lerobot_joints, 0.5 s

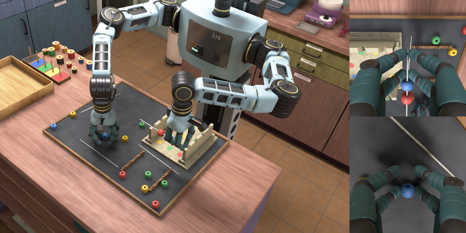R joints 97 18 -111 66 -76 72 -86, 584 -99 29, 5 4 -100, 64 -77 0, 17, tips 19 -17 131, 19 16 130, -19 18 131, -19 -18 131. L joints 95 37 -84 89 -88 101 51, 515 173 143, 0 5 -100, 100 0 0, 0, tips 19 8 131, 19 -8 131, -19 -8 131, -19 7 131. Torso joints 685. Base. Camera 1174 576 949, -62 -41 -67, -61 79 8
{"right_j1.pos": 97.5, "right_j2.pos": 18.1, "right_j3.pos": -111.4, "right_j4.pos": 65.5, "right_j5.pos": -75.7, "right_j6.pos": 72.0, "right_j7.pos": -85.6, "right_grip.pos": 15, "right_thumb_x.pos": 18.7, "right_thumb_y.pos": -16.7, "right_thumb_z.pos": 130.5, "right_index_x.pos": 18.6, "right_index_y.pos": 16.3, "right_index_z.pos": 130.3, "right_middle_x.pos": -18.6, "right_middle_y.pos": 17.9, "right_middle_z.pos": 130.8, "right_ring_x.pos": -18.6, "right_ring_y.pos": -17.8, "right_ring_z.pos": 130.8, "left_j1.pos": 95.1, "left_j2.pos": 37.4, "left_j3.pos": -84.5, "left_j4.pos": 88.8, "left_j5.pos": -88.0, "left_j6.pos": 100.8, "left_j7.pos": 51.4, "left_grip.pos": 0, "left_thumb_x.pos": 18.5, "left_thumb_y.pos": 7.9, "left_thumb_z.pos": 130.9, "left_index_x.pos": 18.6, "left_index_y.pos": -7.9, "left_index_z.pos": 131.0, "left_middle_x.pos": -18.6, "left_middle_y.pos": -8.0, "left_middle_z.pos": 130.7, "left_ring_x.pos": -18.6, "left_ring_y.pos": 7.5, "left_ring_z.pos": 130.7, "t1.pos": 685.1, "forward.pos": 0.0, "left.pos": 0.0, "turn_left.pos": 0.0}

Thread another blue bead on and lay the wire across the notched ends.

{"right_j1.pos": 98.5, "right_j2.pos": 18.9, "right_j3.pos": -111.1, "right_j4.pos": 66.8, "right_j5.pos": -75.7, "right_j6.pos": 72.3, "right_j7.pos": -85.1, "right_grip.pos": 14, "right_thumb_x.pos": 18.7, "right_thumb_y.pos": -16.0, "right_thumb_z.pos": 130.6, "right_index_x.pos": 18.6, "right_index_y.pos": 16.3, "right_index_z.pos": 130.9, "right_middle_x.pos": -18.6, "right_middle_y.pos": 16.3, "right_middle_z.pos": 131.0, "right_ring_x.pos": -18.6, "right_ring_y.pos": -16.3, "right_ring_z.pos": 131.0, "left_j1.pos": 95.1, "left_j2.pos": 37.5, "left_j3.pos": -84.5, "left_j4.pos": 88.8, "left_j5.pos": -88.0, "left_j6.pos": 100.8, "left_j7.pos": 51.5, "left_grip.pos": 0, "left_thumb_x.pos": 18.5, "left_thumb_y.pos": 4.5, "left_thumb_z.pos": 129.2, "left_index_x.pos": 18.6, "left_index_y.pos": -2.7, "left_index_z.pos": 128.9, "left_middle_x.pos": -18.6, "left_middle_y.pos": -2.2, "left_middle_z.pos": 128.1, "left_ring_x.pos": -18.6, "left_ring_y.pos": 1.7, "left_ring_z.pos": 128.3, "t1.pos": 685.2, "forward.pos": 0.0, "left.pos": 0.0, "turn_left.pos": 0.0}
